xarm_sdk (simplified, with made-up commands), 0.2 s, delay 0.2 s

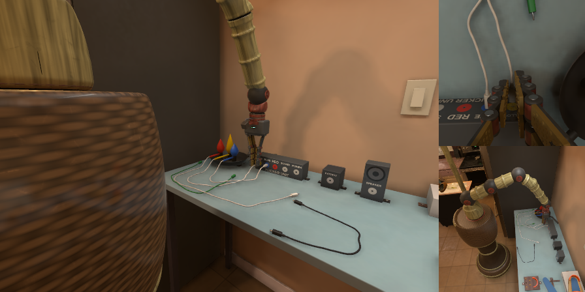R 713 -68 47, 0 0 -100, 16 99 0, 9. Base. Camera -72 -387 322, 82 52 -24, 54 -84 0
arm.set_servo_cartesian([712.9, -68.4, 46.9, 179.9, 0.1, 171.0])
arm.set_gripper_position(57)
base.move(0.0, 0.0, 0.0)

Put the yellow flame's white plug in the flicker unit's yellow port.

arm.set_servo_cartesian([728.2, -70.3, 49.4, 180.3, 1.4, 171.0])
arm.set_gripper_position(0)
base.move(-0.2, 0.0, 0.0)
